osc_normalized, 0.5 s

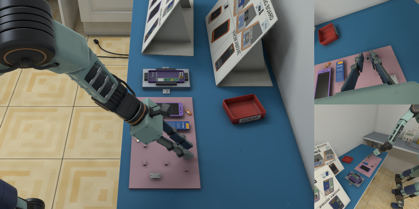R 632 22 848, 67 -12 -73, -18 -98 0, 24. Camera 430 -632 1692, 13 70 -70, 98 -18 0

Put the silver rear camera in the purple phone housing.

[-0.002, 0.000, -0.048, 0.000, 0.000, 0.000, 0.66]
